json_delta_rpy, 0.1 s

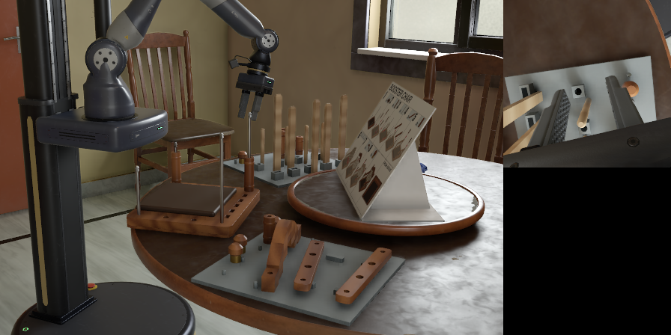R 421 182 173, -12 -28 -95, -92 39 0, 41. Base. Camera 1184 -1517 535, -39 88 -27, 91 40 1

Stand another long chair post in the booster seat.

{"arm": {"position": {"x": 5.1, "y": 20.2, "z": -2.6}, "rotation": {"roll": -1.3, "pitch": 0.2, "yaw": 3.8}}}
